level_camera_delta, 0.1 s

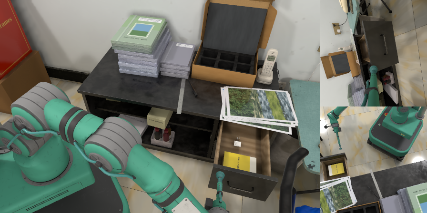R 217 839 475, 24 41 88, -15 91 -39, 40. Camera 994, -1 71 71, 100 1 0

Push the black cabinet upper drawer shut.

R499519489518500493500
